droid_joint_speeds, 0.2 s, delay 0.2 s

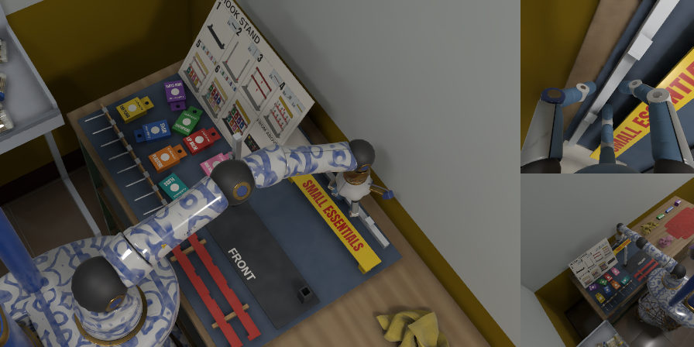R joints -9 74 -33 42 35 64 165, 726 -21 34, 10 -1 -100, -99 -2 -10, 39, tips 0 -28 146, 24 14 147, -23 14 147. Torso joints 584. Base. Camera 7 -554 1674, 30 38 -87, 84 -54 5

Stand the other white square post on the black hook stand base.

[0.00, 0.01, 0.00, 0.00, 0.00, 0.00, 0.00, 0.73, 0.000, 0.000, 0.000, 0.000, 0.000, 0.000, 0.000, 0.000, 0.000, 0.000, 0.000, 0.000, 0.00]
